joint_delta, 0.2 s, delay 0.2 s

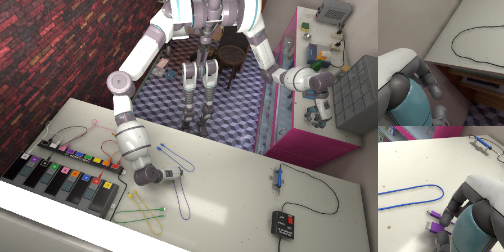R joints 76 46 -89 57 126 -69 -85, 716 -362 29, -11 2 -99, 10 100 1, 2, tips 24 42 133, 27 72 136, 9 56 79. L joints 24 31 10 113 21 -97 18, 622 482 202, 0 1 -100, -94 -34 0, 2, tips 24 -42 133, 27 -75 135, 9 -54 93. Torso joints 568. Base. Camera 1010 -382 1102, -48 15 -86, 22 97 5

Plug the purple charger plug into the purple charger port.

R510646497666493605652498t501511495i502488494m500500500 L498500500499499501500501t500500500i499500499m500500501 T501 B500500500
